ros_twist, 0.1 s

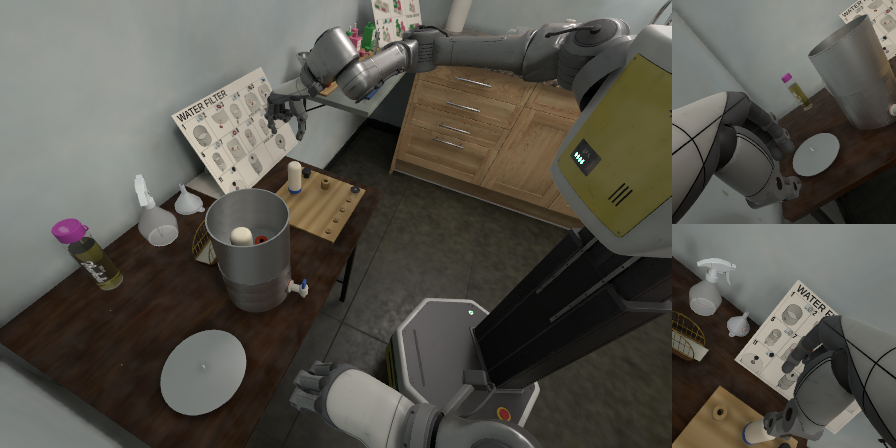R 715 -272 283, 1 -1 -100, 94 -35 1, 33, tips 13 16 134, 16 85 136, 7 47 80, -11 43 71. L 595 317 223, 34 -16 -93, -84 40 -38, 28, tips 15 -28 134, 25 -73 135, 7 -73 135, -11 -73 131. Base. Camera 624 433 710, -6 -68 -73, -100 0 9

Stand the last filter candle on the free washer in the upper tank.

right_twist: {linear: {x: -0.036, y: -0.196, z: -0.147}, angular: {x: -0.01, y: -0.04, z: 0.08}}
right_gripper: {position: 0.034}
right_thumb: {thumb_x: 0.000, thumb_y: 0.000, thumb_z: 0.000}
right_index: {index_x: 0.000, index_y: 0.000, index_z: 0.000}
right_middle: {middle_x: 0.000, middle_y: 0.000, middle_z: 0.000}
right_ring: {ring_x: 0.000, ring_y: 0.000, ring_z: 0.000}
left_twist: {linear: {x: 0.000, y: 0.000, z: 0.000}, angular: {x: 0.00, y: 0.00, z: 0.00}}
left_gripper: {position: 0.029}
left_thumb: {thumb_x: 0.000, thumb_y: 0.000, thumb_z: 0.000}
left_index: {index_x: 0.000, index_y: 0.000, index_z: 0.000}
left_middle: {middle_x: 0.000, middle_y: 0.000, middle_z: 0.000}
left_ring: {ring_x: 0.000, ring_y: 0.000, ring_z: 0.000}
cmd_vel: {linear: {x: 0.000, y: 0.000}, angular: {z: 0.00}}
